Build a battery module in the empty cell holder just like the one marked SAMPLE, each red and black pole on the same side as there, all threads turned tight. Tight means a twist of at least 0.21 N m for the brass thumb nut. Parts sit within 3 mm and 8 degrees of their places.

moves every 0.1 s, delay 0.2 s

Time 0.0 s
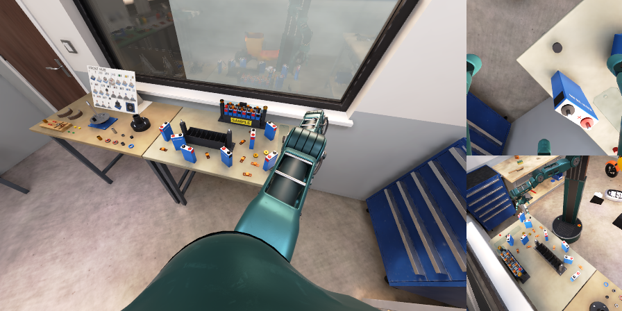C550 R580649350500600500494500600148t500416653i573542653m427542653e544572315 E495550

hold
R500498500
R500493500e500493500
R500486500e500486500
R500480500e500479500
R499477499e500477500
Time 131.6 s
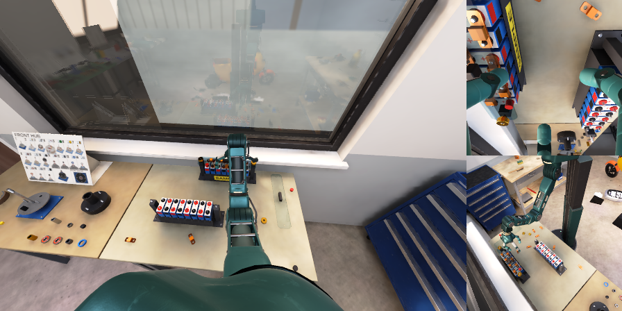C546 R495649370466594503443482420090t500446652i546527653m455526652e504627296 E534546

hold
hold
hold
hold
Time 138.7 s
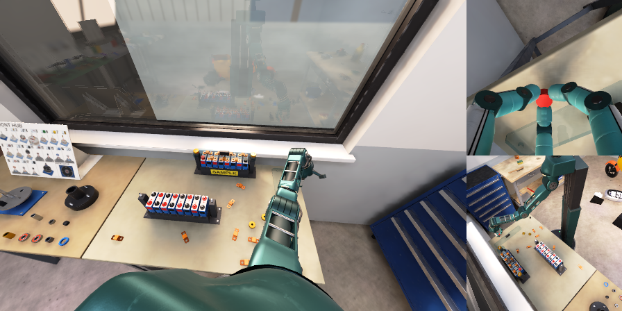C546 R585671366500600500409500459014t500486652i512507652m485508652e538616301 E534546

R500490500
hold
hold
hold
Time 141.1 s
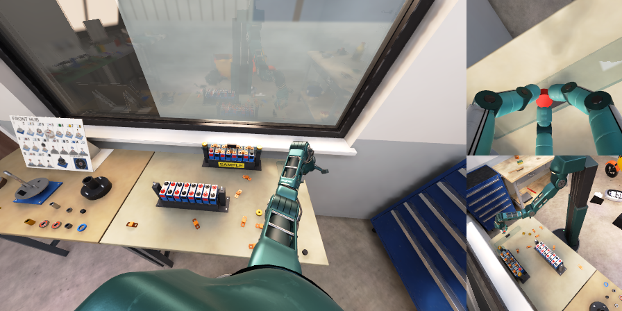C546 R582663366500600499409499458014t500486652i512507652m485508652e538616301 E534546

R446492502491493500500
R439490500491493501500
R436489498492492501500
R436489497493492500500
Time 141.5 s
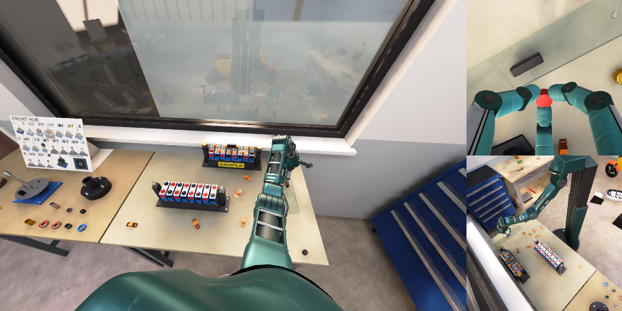C546 R566661367501599489412495452014t500486652i512507652m485508652e529617304 E534546

R437489497494492500500
R438489497495491500500
R437488495496490500500
R437488494497490500500
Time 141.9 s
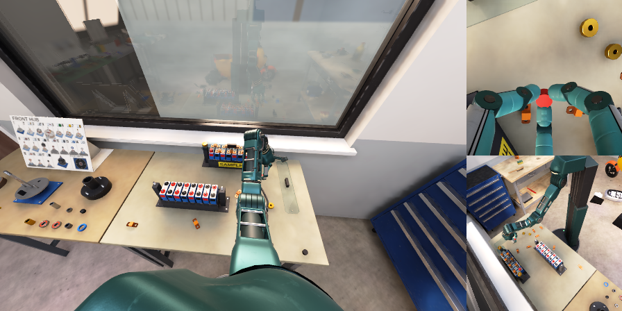C546 R535655366503598478420489442014t500486652i512507652m485508652e515618306 E534546

R437488493499490500500
R438488492500490500500
R438488491501490501500
R438487490502489501500
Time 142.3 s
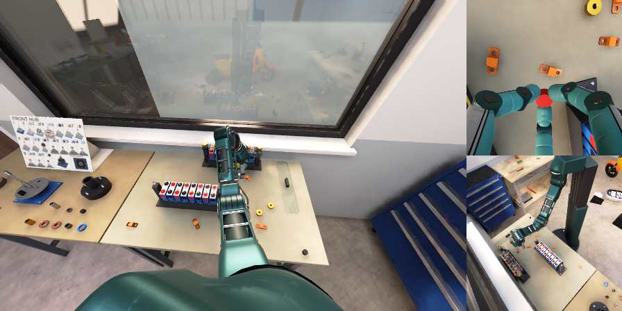C546 R510650364507597476428488431014t500486652i512507652m485508652e500619306 E534546

R439488489502489501500
R439488488503489502500
R439488486504489503500
R439489484505489503500
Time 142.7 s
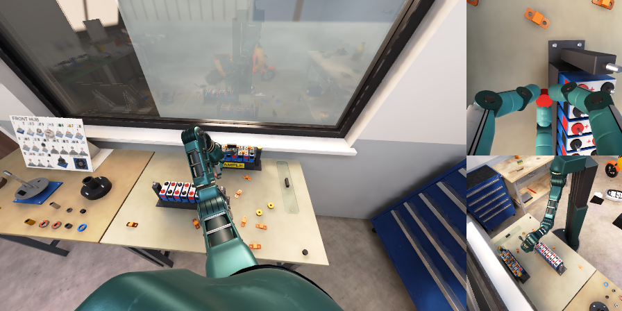C546 R479644360510598481442490419014t500486652i512507652m485508652e485619303 E534546

R439491482505489504500
R440493480505489505500
R442495478505490505500
R444497478505491505500
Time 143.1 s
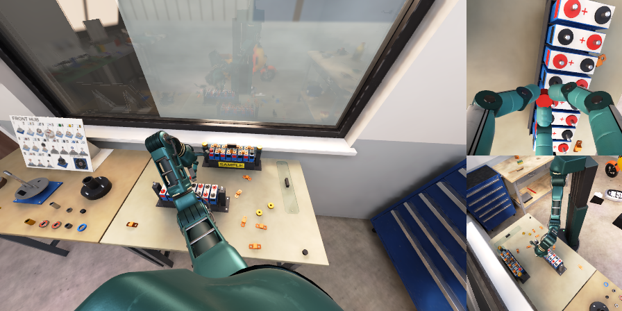C546 R452640353508599490457495410014t500486652i512507652m485508652e471618297 E534546

R453501480504492505500
R464504484503494504500
R477505489502497503500
R488505494501498502500
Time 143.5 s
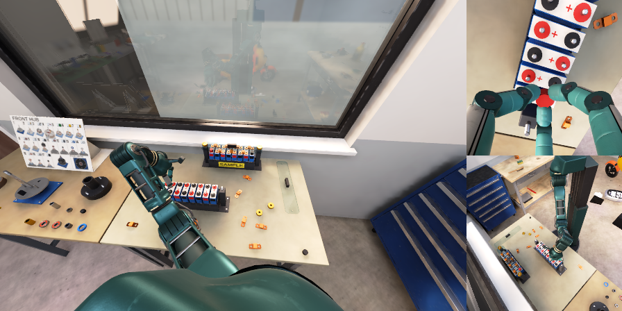C546 R429640345503600498470499405014t500486652i512507652m485508652e461618289 E534546

hold
R500501500500500501500
hold
hold
